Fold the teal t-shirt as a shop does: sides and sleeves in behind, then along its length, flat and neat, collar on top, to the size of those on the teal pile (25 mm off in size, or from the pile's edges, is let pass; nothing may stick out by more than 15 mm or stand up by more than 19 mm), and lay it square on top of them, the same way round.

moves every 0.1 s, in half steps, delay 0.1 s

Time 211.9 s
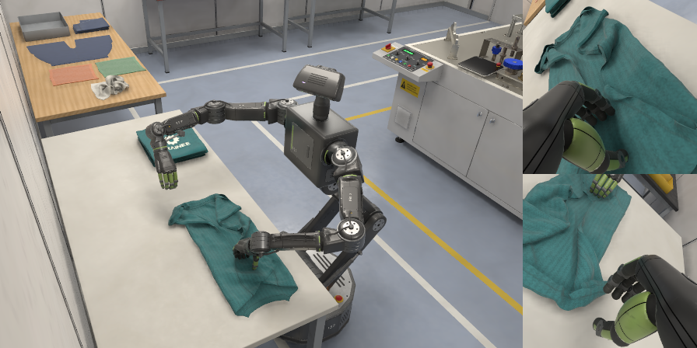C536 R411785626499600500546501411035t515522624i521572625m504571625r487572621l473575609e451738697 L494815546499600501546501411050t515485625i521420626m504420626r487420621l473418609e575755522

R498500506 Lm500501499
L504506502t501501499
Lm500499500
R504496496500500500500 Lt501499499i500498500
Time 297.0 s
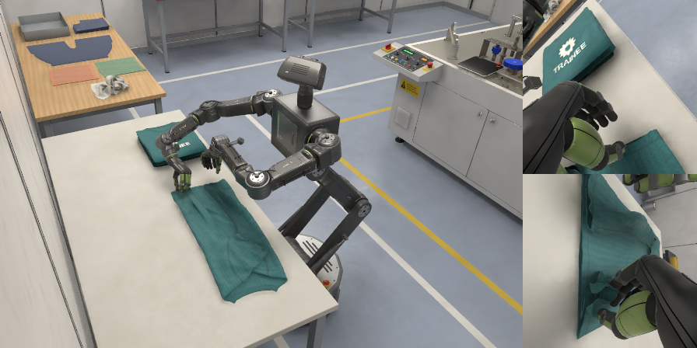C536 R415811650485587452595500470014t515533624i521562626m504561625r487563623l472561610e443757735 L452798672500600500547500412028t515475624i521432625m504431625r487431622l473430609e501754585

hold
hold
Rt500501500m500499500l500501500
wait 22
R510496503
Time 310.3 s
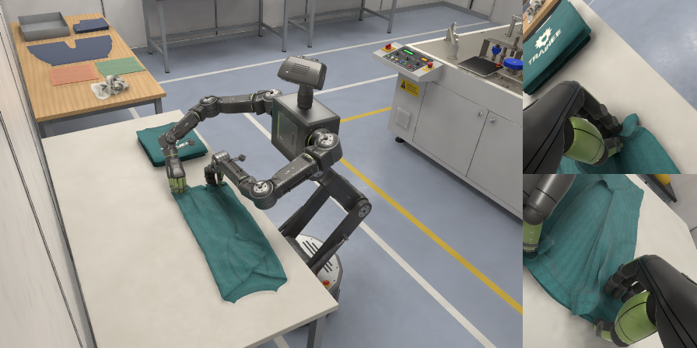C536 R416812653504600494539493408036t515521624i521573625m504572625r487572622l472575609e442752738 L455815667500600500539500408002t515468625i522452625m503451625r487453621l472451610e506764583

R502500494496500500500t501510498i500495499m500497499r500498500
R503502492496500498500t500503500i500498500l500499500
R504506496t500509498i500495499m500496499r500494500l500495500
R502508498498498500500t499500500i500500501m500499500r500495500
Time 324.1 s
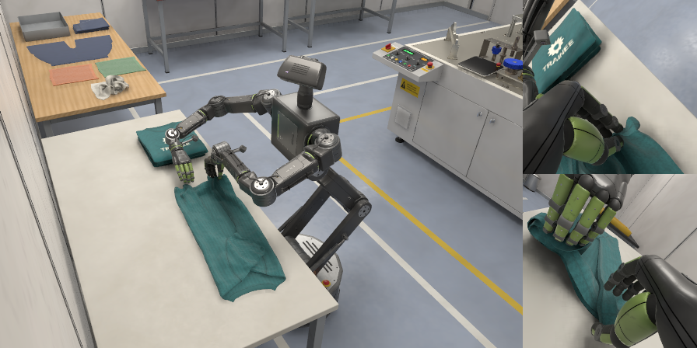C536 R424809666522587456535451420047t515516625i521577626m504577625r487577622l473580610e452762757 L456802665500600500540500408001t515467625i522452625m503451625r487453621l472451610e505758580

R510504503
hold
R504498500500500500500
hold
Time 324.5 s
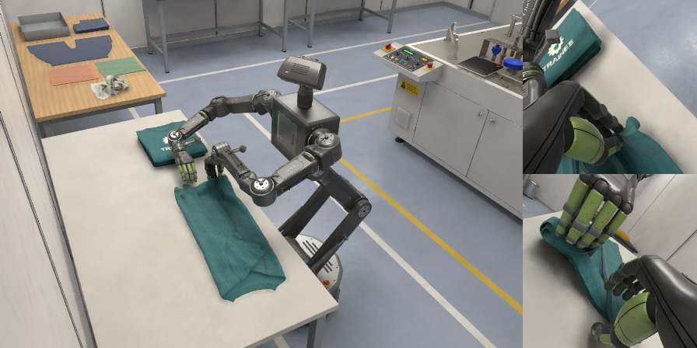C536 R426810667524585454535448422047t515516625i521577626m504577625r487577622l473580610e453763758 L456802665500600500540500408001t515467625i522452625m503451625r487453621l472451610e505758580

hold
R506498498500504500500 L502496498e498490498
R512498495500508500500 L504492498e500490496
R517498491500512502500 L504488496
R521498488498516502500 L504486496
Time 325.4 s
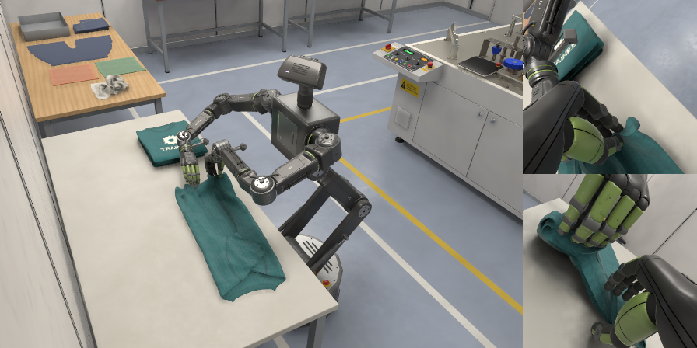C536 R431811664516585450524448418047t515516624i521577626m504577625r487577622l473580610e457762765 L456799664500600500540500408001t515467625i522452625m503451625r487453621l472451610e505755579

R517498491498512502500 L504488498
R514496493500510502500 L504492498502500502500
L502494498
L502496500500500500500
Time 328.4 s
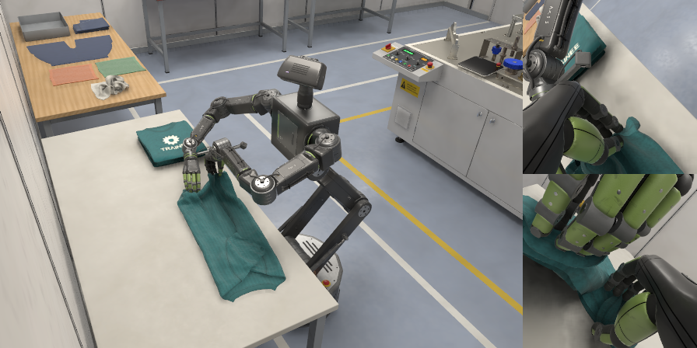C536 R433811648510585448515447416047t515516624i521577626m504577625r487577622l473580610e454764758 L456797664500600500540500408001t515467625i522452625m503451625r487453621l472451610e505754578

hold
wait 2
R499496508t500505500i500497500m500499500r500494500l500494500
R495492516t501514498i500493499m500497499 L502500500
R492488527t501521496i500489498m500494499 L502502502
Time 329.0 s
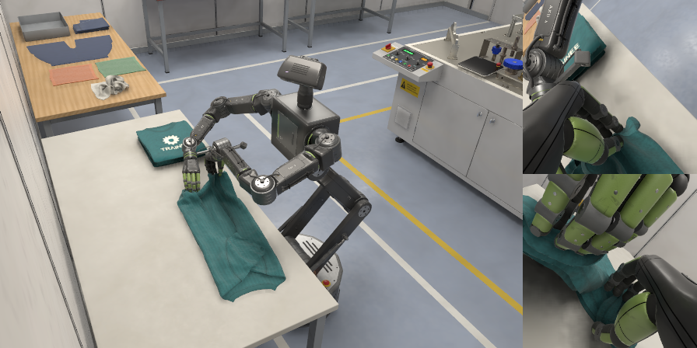C536 R433811649510585448515447416043t515518624i521575626m504577625r487574622l473576610e454764759 L456797664500600500540500408001t515467625i522452625m503451625r487453621l472451610e505754578

R488484531502500502500t501519496i500490498m500494499r500496500l500497499 L502504504
R482478523506496502500t500507499i500495500m500495500r500496500l500496500 L502510504
R475474512510492503500t500499501m500497500r500495500l500495500 L500514504
R468476502514490503500t499495502m500498501r500495500l500495500 L500518504
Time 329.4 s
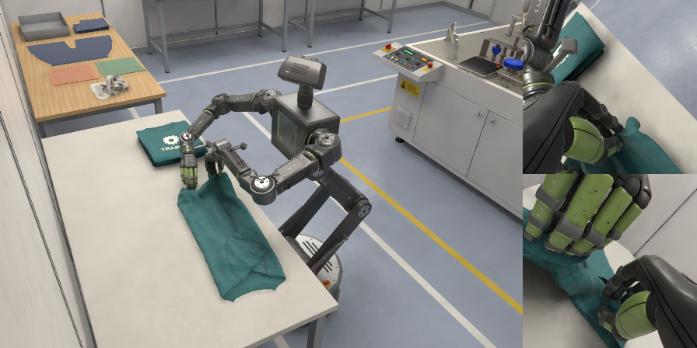C536 R429807655510586451517450415016t516537621i521565624m504570624r487569622l472571609e455761762 L456799665500600500540500408001t515467625i522452625m503451625r487453621l472451610e505755579

R465478495516488503500t499495501m500498500r500495500l500495500 L500520504
R465484487516488505500t499485502i500509501m500505501r500509500l500509500 L500522504
R467490482514488505500r500509500l500510500 L500522504
R481494487510492503500r500509500 L502514502
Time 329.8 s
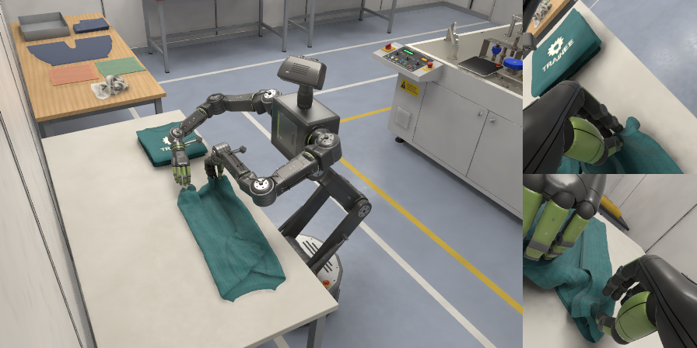C536 R421804654511592462527460412030t515526624i521570625m504571625r487570622l472572610e449757754 L456804666500600500540500408001t515467625i522452625m503451625r487453621l472451610e505758580

R496496496504496502500
hold
hold
hold
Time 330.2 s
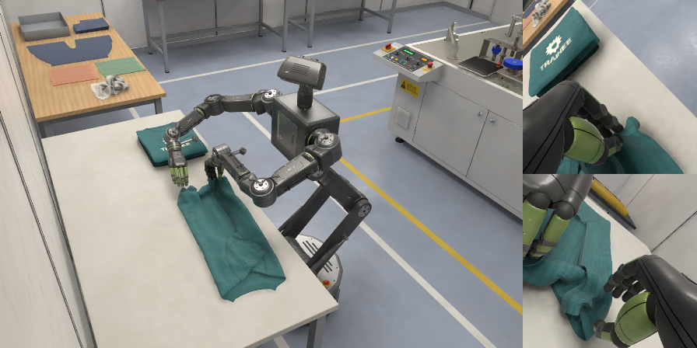C536 R419803653511593465530463412039t515520624i521574626m504574625r487575622l472577609e447756750 L456805666500600500540500408001t515467625i522452625m503451625r487453621l472451610e505759580

hold
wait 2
R502500496498498500500 L502500500
R501504492496498498500 L502504500
R501508488492496497500 L502508500
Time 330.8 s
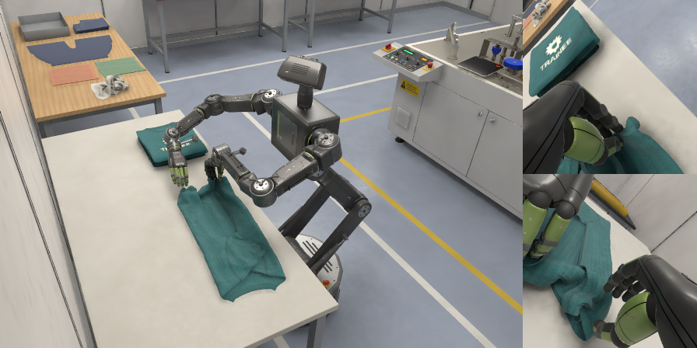C536 R419804653512593464530463412039t515520624i521574626m504574625r487575622l472577609e447757750 L456805666500600500540500408001t515467625i522452625m503451625r487453621l472451610e505759580

R501512486490494497500 L500510500
R501514486488494495500 L500512502
R501516490488494495500 L500514502
R503518492 L502514504
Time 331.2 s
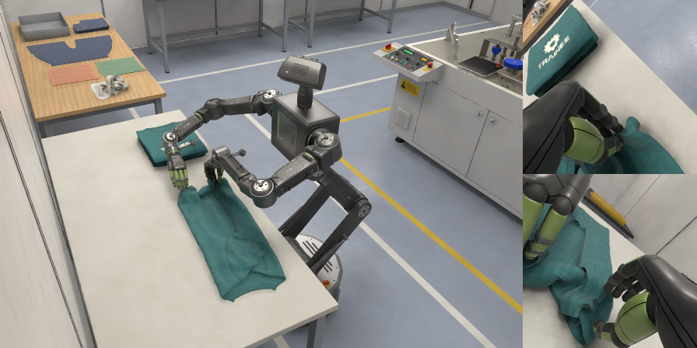C536 R419806650516589458532455416039t515520624i521574626m504574625r487575622l472577609e447761746 L455808666500600500540500408001t515467625i522452625m503451625r487453621l472451610e505761581

R503518492 L502514504
R504516496 L502510504
R502510498 L502506502
R502504500 L502502500
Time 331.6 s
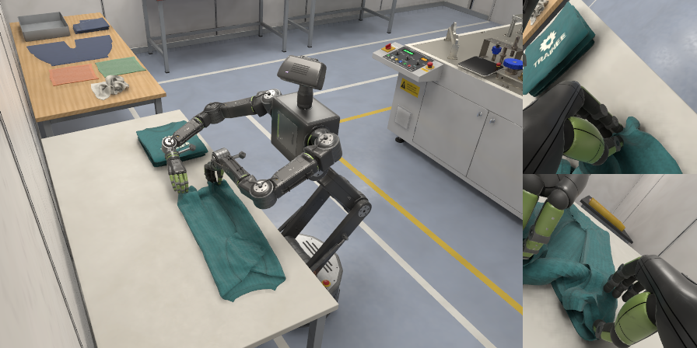C536 R419811648518588456533452418039t515520624i521574626m504574625r487575622l472577609e447764743 L455811667500600500540500408001t515467625i522452625m503451625r487453621l472451610e506763582

hold
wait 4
R502498498
R502500498
R502502500
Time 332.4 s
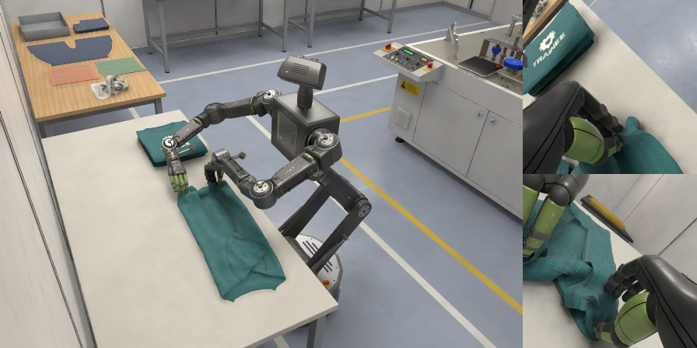C536 R419812648518588456533452418039t515520624i521574626m504574625r487575622l472577609e447765743 L455812667500600500540500408001t515467625i522452625m503451625r487453621l472451610e506763582

R498502498
R492502497t500499500
R486502495
R482500495t500497501
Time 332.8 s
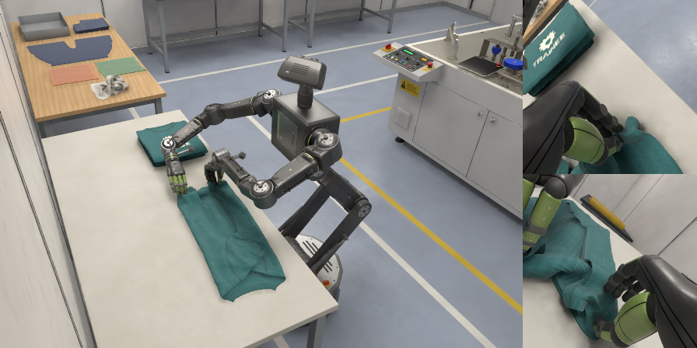C536 R418812648518588456533452418037t516522624i521574626m504574625r487575622l472577609e447765742 L455812667500600500540500408001t515467625i522452625m503451625r487453621l472451610e506763582

R478500496t499496501
R478500496
R480502496t499495501
R481502493
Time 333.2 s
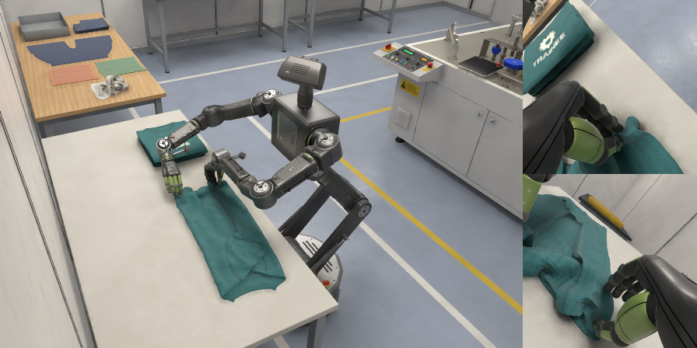C536 R412812647518588456533452418037t516522624i521574626m504574625r487575622l472577609e446765737 L455812667500600500540500408001t515467625i522452625m503451625r487453621l472451610e506763582

R487500493t498494500
hold
R500502500t497494500
Rt498494500
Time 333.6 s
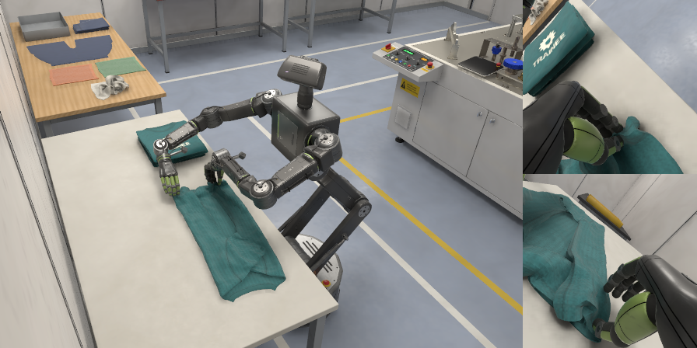C536 R410812646518588456533452418038t515521624i521574626m504574625r487575622l472577609e445765733 L455812667500600500540500408001t515467625i522452625m503451625r487453621l472451610e506763582

R502502500
Rt498494501
Rt498494501
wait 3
R496502498
R492502497
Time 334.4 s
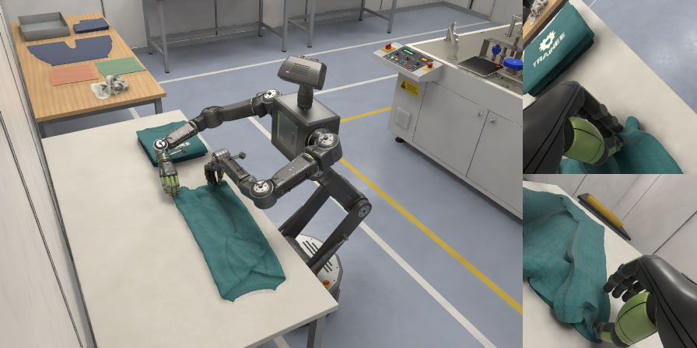C536 R410812646518588456533452418039t515520624i521574626m504574625r487575622l472577609e445765733 L455812667500600500540500408001t515467625i522452625m503451625r487453621l472451610e506763582

R490502497
R490502497t499494500
R494502496
hold
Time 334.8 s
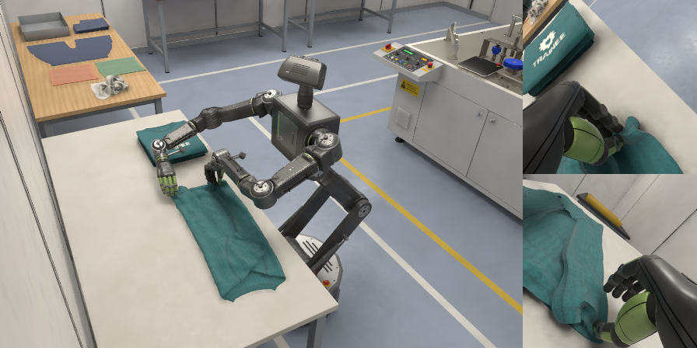C536 R407812645518588456533452418040t515519624i521574626m504574625r487575622l472577609e444764730 L455812667500600500540500408001t515467625i522452625m503451625r487453621l472451610e506763582

hold
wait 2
R504498500t499493501i500502500m500502500r500502500l500502500
R504492500t498492501
R504486498i500502500
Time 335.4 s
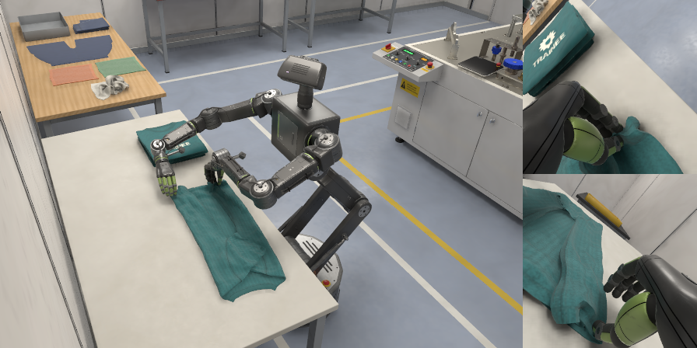C536 R407812645518588456533452418042t515518624i521574626m504575625r487576622l472577609e444764730 L455812667500600500540500408001t515467625i522452625m503451625r487453621l472451610e506763582

R508484497502500502500t499495500
R516488501506500504500t500500499
R522494502510500505500t501505500
R526498504512500505500t501506500
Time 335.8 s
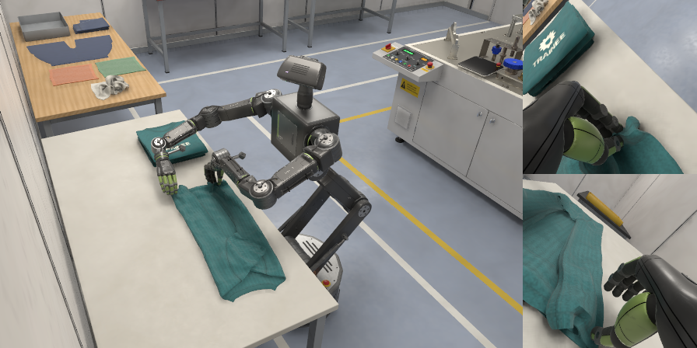C536 R408810645517589458533455417050t514511625i521576626m504576625r487577622l472578609e444763732 L455812667500600500540500408001t515467625i522452625m503451625r487453621l472451610e506763582

R526500504512500505500t501504500
R526500504512500505500
R525498506512500505500
R520498504510500503500
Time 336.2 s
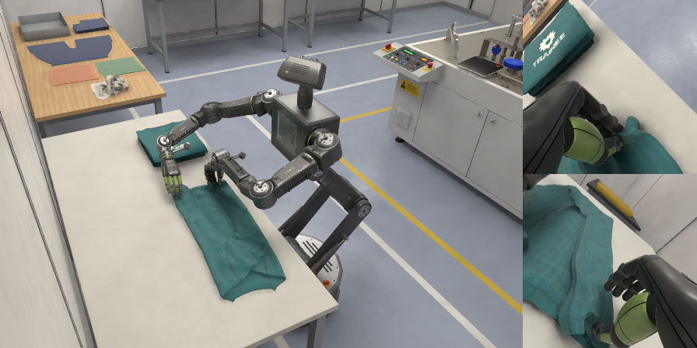C536 R413810646513593467535464413044t515517625i521576626m504576625r487577622l472578609e444760737 L455812667500600500540500408001t515467625i522452625m503451625r487453621l472451610e506763582

R516498503506500502500
R510498501504500502500
hold
hold
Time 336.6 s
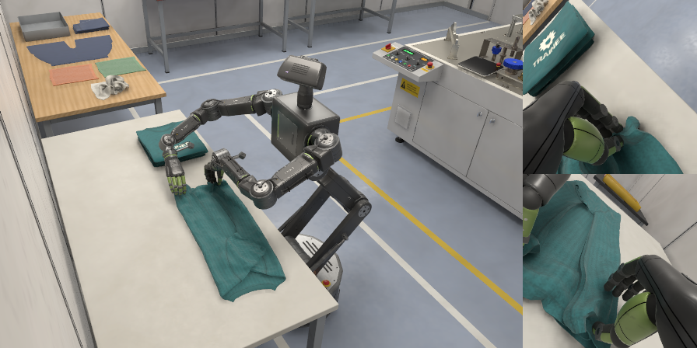C536 R416810648511595472536470411044t515517625i521576626m504576625r487577622l472578609e444758740 L455812667500600500540500408001t515467625i522452625m503451625r487453621l472451610e506763582

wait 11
R502496500
hold
hold
hold
hold
hold
hold
R502498500502502502500t500502500i500498500m500498500r500498500l500498500
R500498502506502504500t501505499i500497499r500493500l500494500
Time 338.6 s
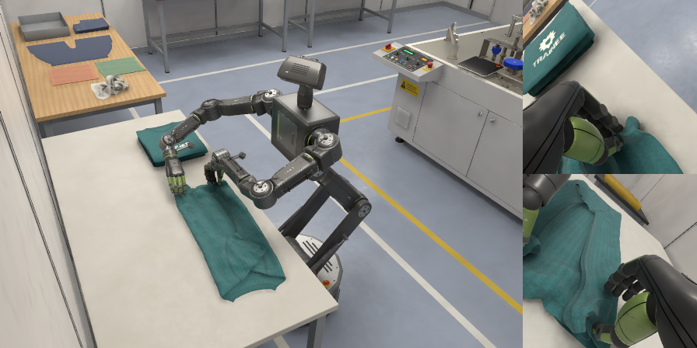C536 R416810648511595472536470411044t515517625i521576626m504576625r487577622l472578609e444758740 L455812667500600500540500408001t515467625i522452625m503451625r487453621l472451610e506763582

R500500502512504505500t500501500i500499500m500499500r500497500l500498500
R500500502516506505500t500501500r500501500l500501500
R498502500516506505500t500499500
R500502498517504507500
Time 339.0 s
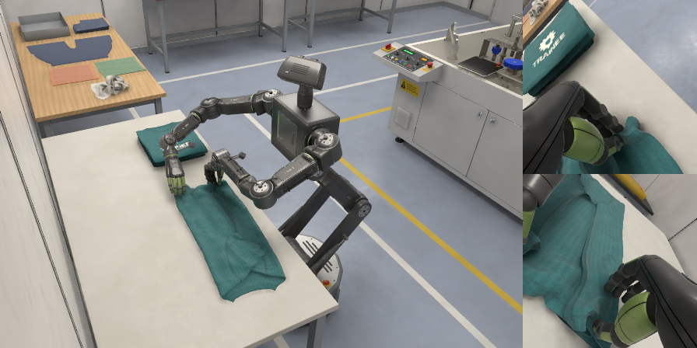C536 R416811649507598480533479408040t515519624i521575625m504574625r487573622l472576609e443755740 L455812667500600500540500408001t515467625i522452625m503451625r487453621l472451610e506763582

R502506498517504507500i500499500
R500508498516504505500
R502508498514502505500
R502504496510502503500
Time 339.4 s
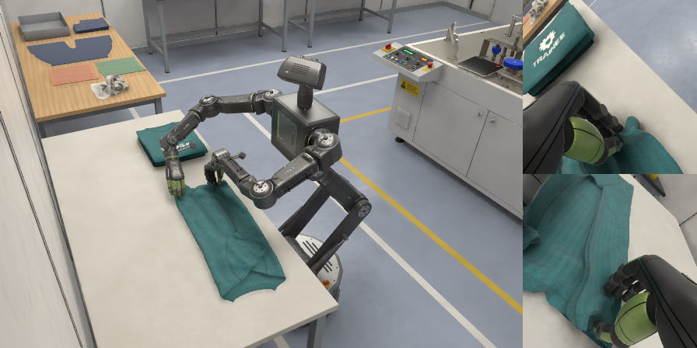C536 R415813649503600492531492405040t515519624i521574626m504575625r487575622l472577609e442752737 L455812667500600500540500408001t515467625i522452625m503451625r487453621l472451610e506763582

R502502498
R502500500
Ri500501500
hold
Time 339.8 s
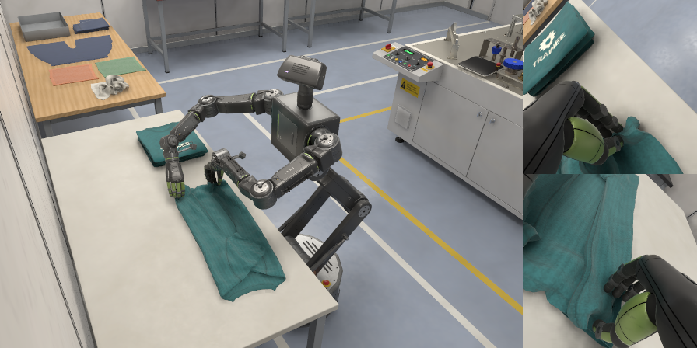C536 R415814649501600497531496405040t515519624i521574625m504575625r487575622l472577609e441751736 L455812667500600500540500408001t515467625i522452625m503451625r487453621l472451610e506763582

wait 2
R502502500
R502504500
R502504498
R502504498m500499500
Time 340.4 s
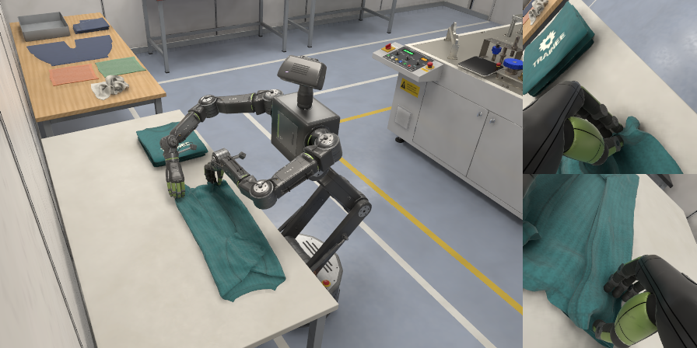C536 R415814649501600497531496405040t515519624i521574625m504575625r487575622l472577609e441751736 L455812667500600500540500408001t515467625i522452625m503451625r487453621l472451610e506763582

R502506500
Rr501499500
R504508500i500501500
hold
Rt499500501
hold
Rm500500499
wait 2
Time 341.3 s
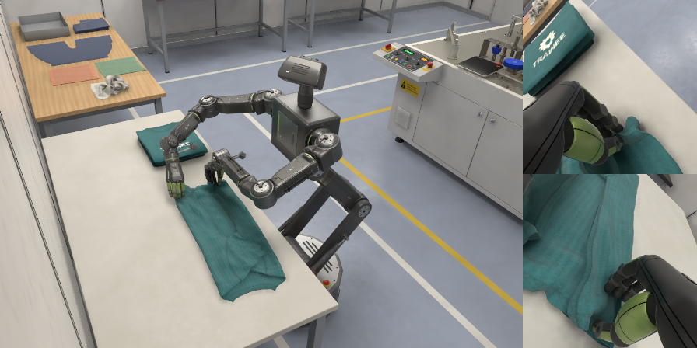C536 R415815649501600497530497405040t515519625i521574625m504574625r488575622l472577609e441751735 L455812667500600500540500408001t515467625i522452625m503451625r487453621l472451610e506763582

R502508500502498500500i500502500
R502510500504498502500t499500500m500500501r499500500
R504508500504500502500
R504508500
hold
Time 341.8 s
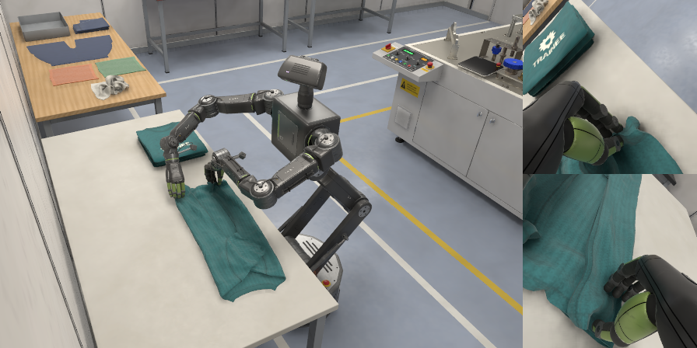C536 R415815649500600499531499405040t515519625i521574625m504574625r487575622l472577609e441751735 L455812667500600500540500408001t515467625i522452625m503451625r487453621l472451610e506763582

Rt499500499m500501500r500501500
Ri500502501
hold
Rr501500500
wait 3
Rt500507500i500492500m500492500r500492500l500492500
Rt500502500i500499500m500499500r500493500l500494500
Rt501510499i500494499m500498500r500494500l500495500
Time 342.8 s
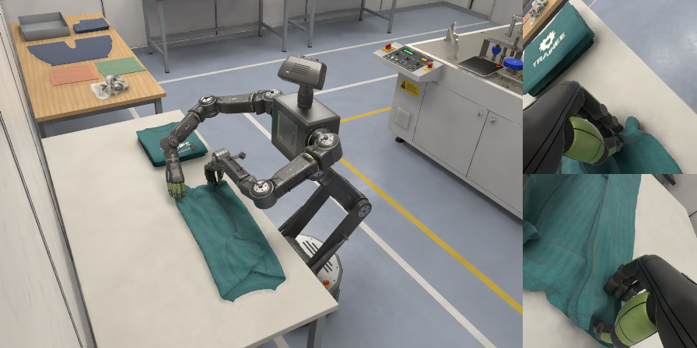C536 R415815649500600498531498405038t515520624i521573626m504573625r488574622l472575609e441751735 L455812667500600500540500408001t515467625i522452625m503451625r487453621l472451610e506763582

R502510502t502518496i500490498m500496499r500496500l500496500
Rt502521495i500488498m500494499
Ri499489498m500494499r500497500l501497500
Rt501509497i499491498m500495499r500497500l501496500
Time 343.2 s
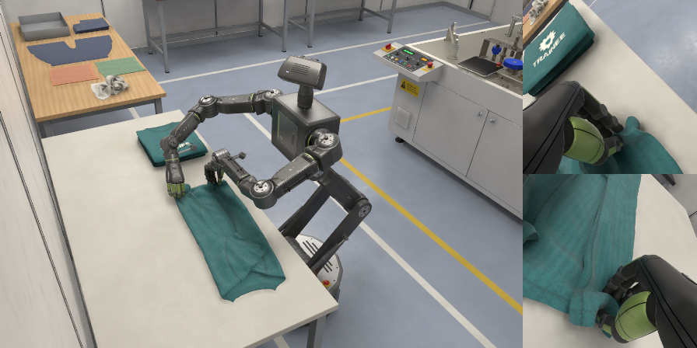C536 R415815648500600498531498405015t516537621i521565624m504567624r488566621l472568609e441751734 L455812667500600500540500408001t515467625i522452625m503451625r487453621l472451610e506763582

R502510504t500506498i500491498m500495499r500496500l500496500
Ri500492498l500496500
Rt500506498i500492498m500497500r500497500
Rt500507498m500497500r500497500l500498500
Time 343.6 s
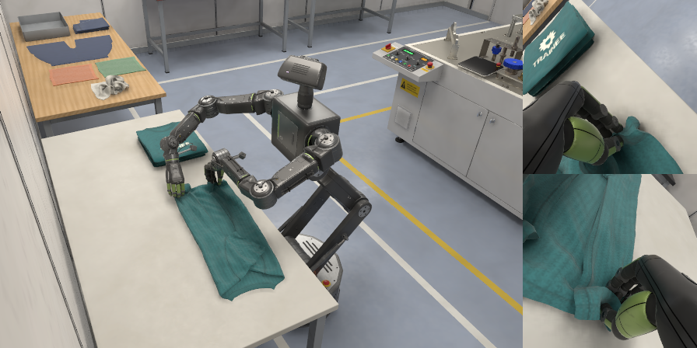C536 R415815648500600498531498405005t517542620i521561624m504562623r488562621l472563609e441751734 L455812667500600500540500408001t515467625i522452625m503451625r487453621l472451610e506763582

Rl500498500
Rt500506499
Rt500503500i500494499r500499500l500498500
Rt499500500i500495499m500499500r500499500
Rt499497502i500497500r500498500
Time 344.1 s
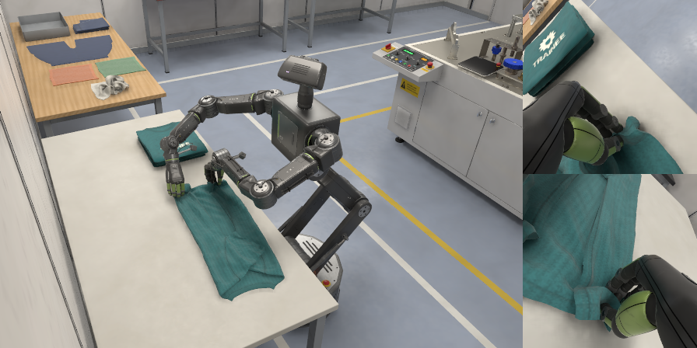C536 R415815648500600498531498405004t517542621i521561624m504561624r488558621l472560609e441751734 L455812667500600500540500408001t515467625i522452625m503451625r487453621l472451610e506763582

Rt499496502l500499500
Ri500498500
Rt499497501m500500501r500499500l500499500
Rt499497501l500499500
Rt499496501i500499500
hold
Rt500496501r500499500l500499500
hold
Ri500500501
hold
Rt500497501
Rt500502499i500498499m500499500
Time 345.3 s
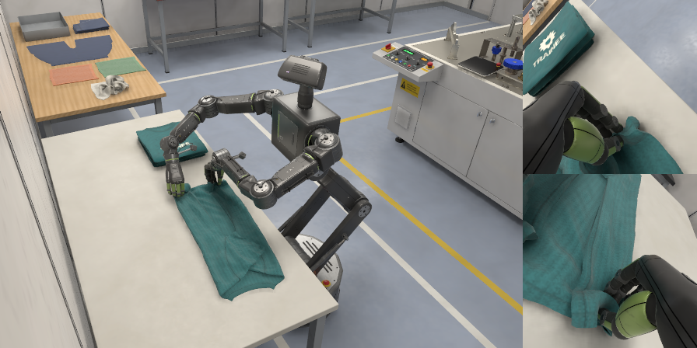C536 R415815648500600498531498405010t515535624i521560625m504561625r488555621l472557609e441751734 L455812667500600500540500408001t515467625i522452625m503451625r487453621l472451610e506763582

R502510504t501510497i500494498m500497499
Rt502517494i500490497m500495499
Rt502516494m500496499
Ri499490497m500496499
R504508506t501514495r500499500l500499500
hold
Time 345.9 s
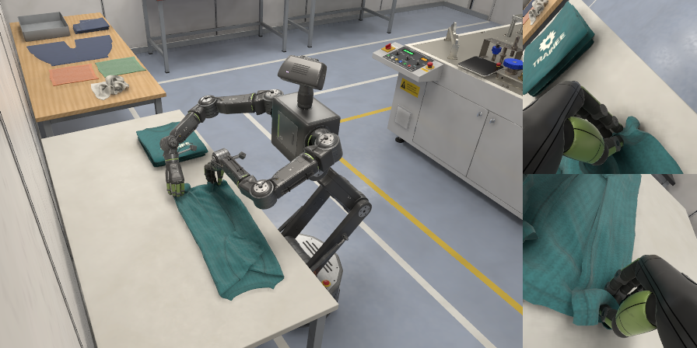C536 R415815648500600498531498405002t516541622i521558625m504557624r488555621l472557609e441751734 L455812667500600500540500408001t515467625i522452625m503451625r487453621l472451610e506763582

Ri500489497m501496499r500498500l500498500
Rt502514494i500488496
Rt502515494
Ri499488496m500495498r500499500l501499500
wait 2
R504502502504496502500r500499500l500499500 L502494500
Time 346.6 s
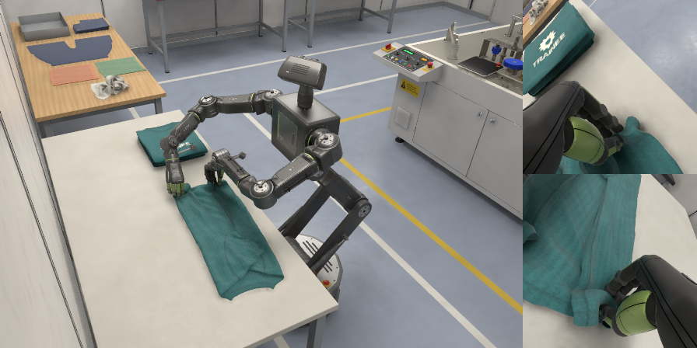C536 R415815648500600498531498405001t516541622i521558625m504557624r488553621l473555609e441751735 L455812667500600500540500408001t515467625i522452625m503451625r487453621l472451610e506763582

R506492500504494502500 L502488498
R510478493504492500500t502516494 L504480494
R511464489504492500500i499488496 L507472491
R511458485m500495498 L509466491
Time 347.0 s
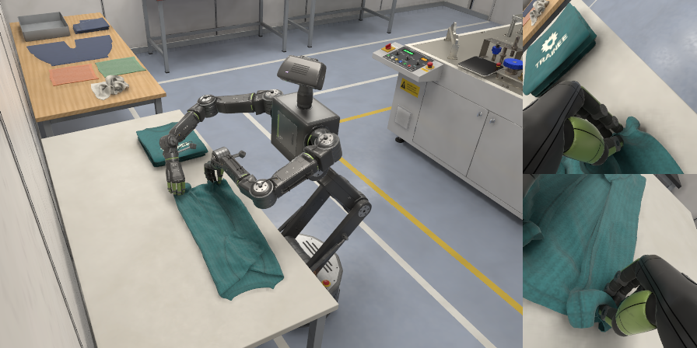C536 R416812648500600501535500406001t516541623i521557625m504556624r488552621l472554609e441750733 L455809667500600500540500408001t515467625i522452625m503451625r487453621l472451610e506762582

R511458485500498502500t501517493r500499500l500499500 L509464489
R511460485500498500500i499487495 L507464487
R511460483m501495498 L509462485
R511460481 L509462483
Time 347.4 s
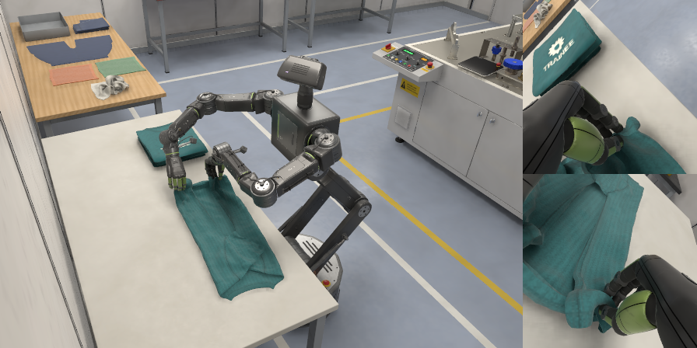C536 R417803645500600501537501407001t516541623i522557626m504556624r488551621l472553609e440746732 L457801664500600500540500408001t515467625i522452625m503451625r487453621l472451610e506758579

R511462483 L511464483
R509470487 L509468487
R507478491 L507476491
R506488496
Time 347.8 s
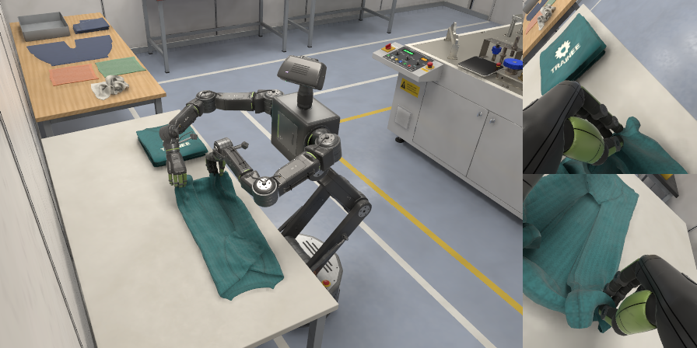C536 R419796642500600501537501407001t516541623i522557626m505556625r488551621l472553609e439742730 L458794661500600500540500408001t515467625i522452625m503451625r487453621l472451610e507755576

hold
L502498500
hold
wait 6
R502486496 L506490496
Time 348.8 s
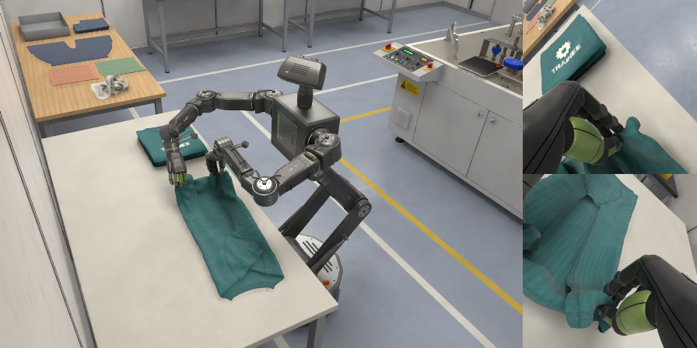C536 R419796641500600501537501407001t516541623i522557626m505556625r488551621l472553609e439742730 L458794661500600500540500408001t515467625i522452625m503451625r487453621l472451610e507754576

R503476490502498502500 L507482489
R505464484 L511474483502500502500
R506458479502498502500 L512470479e512484479
R506454475502498502500 L514468475504502502500e516480475
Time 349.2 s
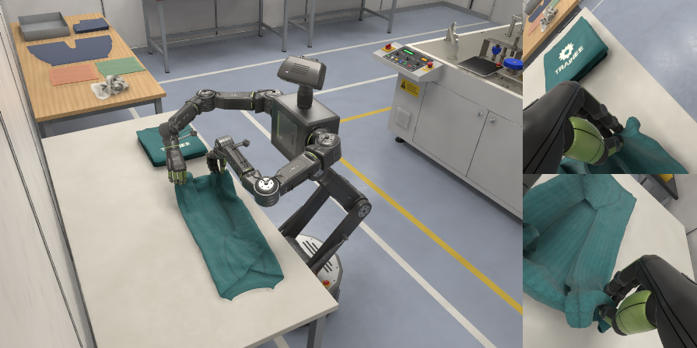C536 R419790639499600502538502407001t516541623i522557626m505556625r488551621l472553609e439739728 L460790658499600501540501408001t515467625i522452625m503451625r487453621l472451610e508753574

R510456473504496504500 L514466471504502502500e520490474
R512460469506498504500 L516466467504500504500e524492472
R513464465506500504500 L515468465506500504500
R515468461506500504500 L515468461508500503500
